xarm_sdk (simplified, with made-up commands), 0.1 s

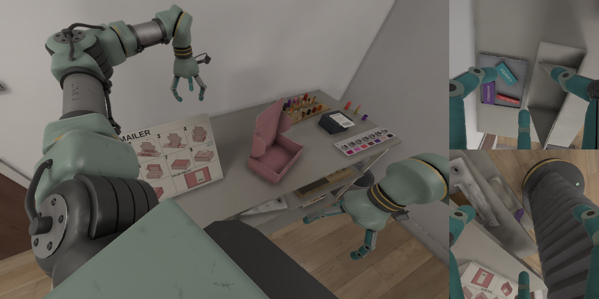R 409 -55 174, -18 16 -97, -98 -12 17, 135, tips 0 -75 146, 66 38 147, -66 37 147. L 462 584 309, 4 4 -100, 28 -96 -3, 77, tips 0 47 147, 40 -24 146, -40 -23 146. Base. Head 42 47. Camera 85 56 668, 50 46 -74, 67 -74 0
right.set_servo_cartesian([409.4, -55.4, 174.4, 170.3, 10.3, -84.9])
right.set_gripper_position(808)
right.move_thumb(0.0, -75.2, 146.4)
right.move_index(65.7, 37.7, 146.7)
right.move_middle(-65.8, 37.4, 146.6)
left.set_servo_cartesian([461.7, 583.8, 308.8, -178.4, -3.1, 16.5])
left.set_gripper_position(462)
left.move_thumb(0.0, 46.9, 146.5)
left.move_index(40.3, -23.5, 146.4)
left.move_middle(-40.1, -23.0, 146.1)
base.move(0.0, 0.0, 0.0)
head.move(42.2, 47.2)

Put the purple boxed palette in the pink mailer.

right.set_servo_cartesian([409.7, -55.3, 174.2, 170.2, 10.3, -84.9])
right.set_gripper_position(806)
right.move_index(65.6, 37.8, 146.8)
right.move_middle(-65.6, 38.0, 146.8)
left.set_servo_cartesian([438.1, 621.9, 290.6, -177.8, -2.3, 5.7])
left.set_gripper_position(465)
left.move_thumb(0.0, 47.3, 146.5)
left.move_index(40.4, -23.7, 146.5)
left.move_middle(-40.4, -23.1, 146.1)
base.move(0.1, 0.0, 0.0)
head.move(42.0, 47.2)
